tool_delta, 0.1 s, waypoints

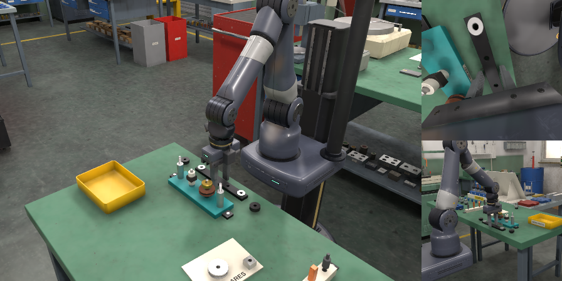R 32 638 863, 0 100 0, 74 0 67, 36. Base. Camera 1475, 0 51 86, 100 -1 0

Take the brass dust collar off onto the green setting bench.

R500500489500500500500 B500500500
